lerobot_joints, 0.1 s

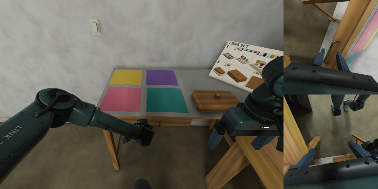R joints 126 70 -114 138 -75 89 -115, 297 -251 1071, 0 -1 -100, 0 100 -1, 110. L joints 80 4 -124 85 32 -65 33, 531 -5 830, 69 3 -72, 71 15 69, 37. Torso joints 442. Base. Head 0 38. Camera 116 0 1383, 79 0 -61, 0 -100 0
{"right_j1.pos": 125.7, "right_j2.pos": 69.8, "right_j3.pos": -113.8, "right_j4.pos": 138.1, "right_j5.pos": -74.8, "right_j6.pos": 88.6, "right_j7.pos": -114.5, "right_grip.pos": 100, "left_j1.pos": 80.2, "left_j2.pos": 3.7, "left_j3.pos": -124.0, "left_j4.pos": 85.1, "left_j5.pos": 31.5, "left_j6.pos": -65.1, "left_j7.pos": 32.5, "left_grip.pos": 34, "t1.pos": 442.5, "forward.pos": 0.0, "left.pos": 0.0, "turn_left.pos": 0.0, "pan.pos": 0.0, "tilt.pos": 37.9}

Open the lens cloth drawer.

{"right_j1.pos": 125.7, "right_j2.pos": 69.9, "right_j3.pos": -113.8, "right_j4.pos": 138.1, "right_j5.pos": -74.8, "right_j6.pos": 88.6, "right_j7.pos": -114.5, "right_grip.pos": 100, "left_j1.pos": 77.0, "left_j2.pos": -0.3, "left_j3.pos": -125.4, "left_j4.pos": 78.2, "left_j5.pos": 26.0, "left_j6.pos": -63.1, "left_j7.pos": 28.1, "left_grip.pos": 34, "t1.pos": 442.4, "forward.pos": 0.1, "left.pos": -0.2, "turn_left.pos": 0.0, "pan.pos": 0.1, "tilt.pos": 37.9}
